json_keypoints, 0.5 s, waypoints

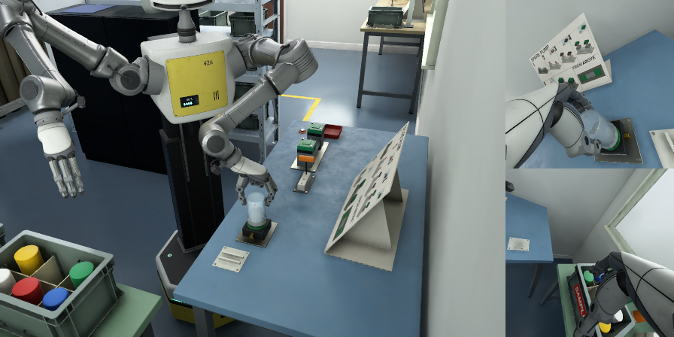R 478 -477 288, 0 0 -100, 100 0 0, 104, tips 9 -10 133, 25 112 135, 7 113 135, -11 113 131. L 594 -14 125, 0 1 -100, -40 -91 0, 51, tips 13 -16 134, 26 -83 135, 6 -84 135, -11 -46 60. Base. Camera 1468 -424 841, -77 36 -53, 44 90 -4
{"right": {"points": [478.3, -476.9, 408.1, 416.2, -476.6, 288.3, 539.9, -476.6, 288.0], "thumb": [8.8, -10.0, 133.1], "index": [24.9, 112.2, 134.9], "middle": [6.5, 112.7, 135.3], "ring": [-11.4, 113.1, 131.3]}, "left": {"points": [594.1, -14.3, 244.8, 579.4, -46.2, 124.6, 608.3, 19.1, 124.9], "thumb": [12.9, -15.9, 134.0], "index": [25.7, -83.3, 135.1], "middle": [6.4, -83.7, 135.3], "ring": [-10.7, -46.3, 60.0]}, "base": [0.0, 0.0, 0.000]}

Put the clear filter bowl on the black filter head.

{"right": {"points": [478.2, -476.6, 408.1, 416.1, -476.6, 288.3, 539.8, -476.6, 288.0]}, "left": {"points": [594.9, -14.3, 240.8, 572.0, -29.3, 120.6, 619.0, 2.1, 121.0], "thumb": [13.9, -39.0, 130.0], "index": [24.4, -72.2, 133.4], "middle": [6.3, -71.5, 132.5], "ring": [-10.6, -45.5, 60.7]}}
